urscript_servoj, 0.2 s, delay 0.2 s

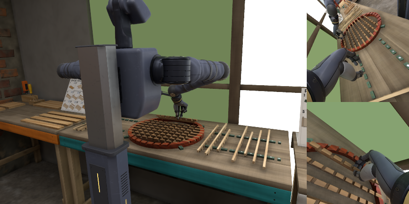R joints 85 19 -113 97 42 -66 98, 553 -15 837, 0 2 -100, 100 0 0, 7, tips 15 35 124, 24 57 126, 6 57 125, -10 40 60, -20 38 54. L joints 79 77 -90 87 126 -74 -89, 450 400 913, 0 0 -100, 0 100 0, 24, tips 14 -27 124, 24 -66 126, 6 -66 125, -9 -40 66, -22 -39 59. Torso joints 689. Base. Camera -693 -573 1269, 83 50 -23, 50 -86 -4
servoj([1.4893, 0.3255, -1.9637, 1.7012, 0.7261, -1.1438, 1.7167]) # right
rq_move(237) # right
set_thumb([0.015, 0.035, 0.124]) # right
set_index([0.024, 0.057, 0.126]) # right
set_middle([0.006, 0.057, 0.125]) # right
set_ring([-0.010, 0.040, 0.060]) # right
set_little([-0.020, 0.038, 0.054]) # right
servoj([1.3727, 1.3419, -1.5768, 1.5253, 2.1981, -1.2971, -1.5465]) # left
rq_move(191) # left
set_thumb([0.014, -0.027, 0.124]) # left
set_index([0.024, -0.066, 0.126]) # left
set_middle([0.006, -0.066, 0.125]) # left
set_ring([-0.009, -0.040, 0.066]) # left
set_little([-0.022, -0.039, 0.059]) # left
set_torso([0.689])
set_base([0.000, 0.000, 0.0000])

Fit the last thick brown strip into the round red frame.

servoj([1.4724, 0.3251, -1.9665, 1.6889, 0.7106, -1.1325, 1.7199]) # right
rq_move(255) # right
set_thumb([0.017, 0.051, 0.118]) # right
set_index([0.022, 0.047, 0.122]) # right
set_middle([0.006, 0.050, 0.122]) # right
set_ring([-0.010, 0.040, 0.061]) # right
set_thumb([0.015, -0.027, 0.124]) # left
set_index([0.024, -0.067, 0.126]) # left
set_little([-0.021, -0.039, 0.059]) # left
set_base([0.000, 0.000, -0.0001])
